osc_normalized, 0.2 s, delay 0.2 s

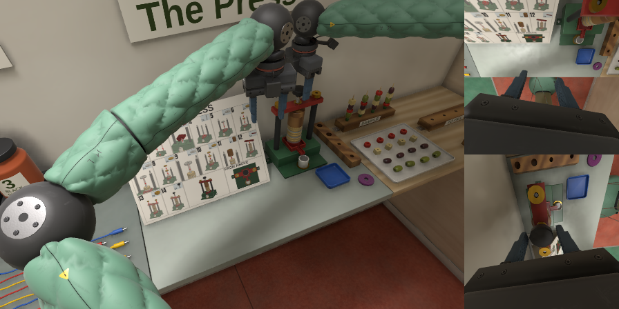R 872 -150 263, 0 0 -100, -100 -10 0, 57. L 743 25 312, 0 0 -100, -23 -97 0, 57. Base. Camera 238 300 725, 69 -24 -69, -38 -92 -6

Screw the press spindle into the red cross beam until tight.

[-0.033, 0.000, 0.279, 0.000, 0.000, 0.000, -0.03, 0.000, 0.000, 0.000, 0.000, 0.000, 0.000, -0.03, 0.000, 0.000, 0.000]
